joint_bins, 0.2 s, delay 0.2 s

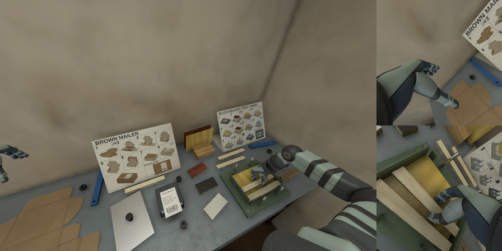R joints 123 98 46 95 64 6 -94, 326 -527 59, -38 -3 -93, 93 0 -38, 31, tips 13 17 105, 21 61 106, 5 61 106, -8 35 49. L joints 145 48 35 77 52 -20 -60, 582 403 358, 0 0 -100, -100 0 0, 81, tips 13 10 103, 18 -89 104, 3 -89 105, -11 -90 102. Torso joints 820. Base. Head -22 37. Camera 135 -34 717, 74 -30 -60, -38 -93 0

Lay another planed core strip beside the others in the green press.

128 134 132 132 132 131 125 100 128 128 128 128 128 128 128 128 128 128 128 129 127 127 128 126 127 127 128 255 128 128 128 128 128 128 128 128 128 128 128 128 128 128 128 128 128 128
